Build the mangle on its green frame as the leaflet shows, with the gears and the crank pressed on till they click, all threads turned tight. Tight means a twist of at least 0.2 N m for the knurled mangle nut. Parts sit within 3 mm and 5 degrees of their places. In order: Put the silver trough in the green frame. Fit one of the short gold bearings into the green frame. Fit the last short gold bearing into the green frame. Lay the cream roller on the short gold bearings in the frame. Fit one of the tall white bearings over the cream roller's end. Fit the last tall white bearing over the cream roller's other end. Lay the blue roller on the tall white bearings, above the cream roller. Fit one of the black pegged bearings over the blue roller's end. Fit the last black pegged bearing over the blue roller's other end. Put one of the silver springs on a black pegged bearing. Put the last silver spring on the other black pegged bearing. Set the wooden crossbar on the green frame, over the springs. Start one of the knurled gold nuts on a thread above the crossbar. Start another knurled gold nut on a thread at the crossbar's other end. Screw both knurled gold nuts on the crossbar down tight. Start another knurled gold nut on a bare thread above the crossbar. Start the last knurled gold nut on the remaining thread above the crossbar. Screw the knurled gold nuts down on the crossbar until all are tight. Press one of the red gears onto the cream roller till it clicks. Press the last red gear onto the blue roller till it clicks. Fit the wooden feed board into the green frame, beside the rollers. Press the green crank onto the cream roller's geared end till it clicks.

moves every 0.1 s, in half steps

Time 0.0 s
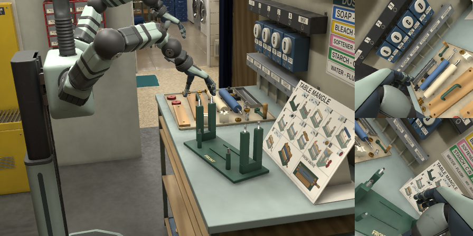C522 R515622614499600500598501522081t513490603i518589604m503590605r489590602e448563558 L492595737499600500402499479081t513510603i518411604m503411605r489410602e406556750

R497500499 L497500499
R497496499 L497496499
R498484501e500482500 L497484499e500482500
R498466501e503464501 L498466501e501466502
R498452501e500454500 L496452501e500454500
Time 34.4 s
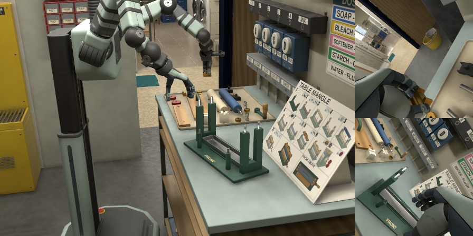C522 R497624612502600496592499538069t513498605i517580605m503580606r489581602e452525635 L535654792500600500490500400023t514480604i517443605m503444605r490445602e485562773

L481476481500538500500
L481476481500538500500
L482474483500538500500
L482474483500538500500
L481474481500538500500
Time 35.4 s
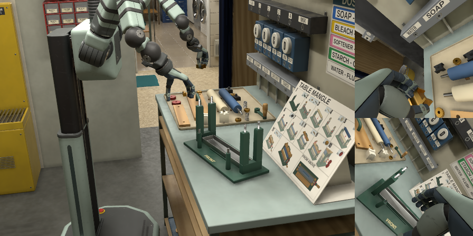C522 R497624612502600496592499538069t513498605i517580605m503580606r489581602e452525636 L526641782500600500428500431023t513480604i517443605m503444605r489444602e469543785

L482476483498538501500
L482474483498538501500
L480474481500538500500
L480476481500538500500
L481476481500538500500t499476492m501507497
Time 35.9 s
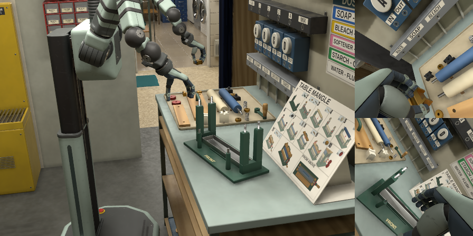C522 R497624612502600496592499538069t513498605i517580605m503580606r489581602e452525636 L522634777500600500408500461023t513480604i517443605m503444605r489444602e457539795

L481476481500538500500
L482476483500538500500
L480474483500538500500
L480474483500536500500
L482476483500536500500
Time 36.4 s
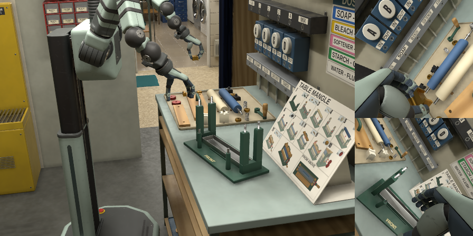C522 R497624613502600496592499538069t513498605i517580605m503580606r489581602e452525636 L517627772500600500400500495024t513480604i518444605m504444605r489444602e446539804

L485480484500532500500
L488484487500524500500
L491490492500514500500
L494496495500506500500
hold
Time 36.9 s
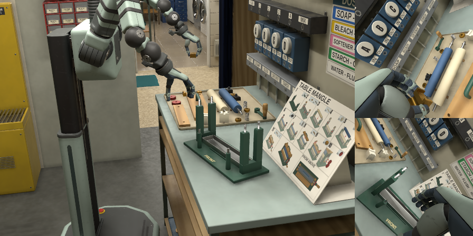C522 R497624613502600496592499538069t513498605i517580605m503580606r489581602e452525636 L515623769500600500401500514024t512480604i518444605m504444605r489444602e441540807

hold
hold
B500500502
B499501508
B499502518
B498503528
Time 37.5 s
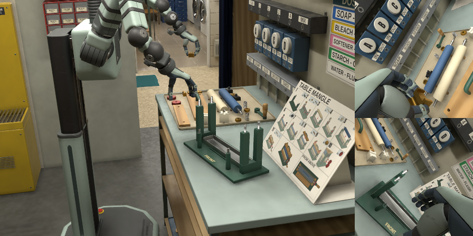C522 R500624616503600496591499541069t513498605i517580605m503580606r489581602e453525637 L512623774500600500401500510024t513480604i518444605m504444605r489444602e438540809

B497504537
B496505545
B496506553
B496506561
B495507567
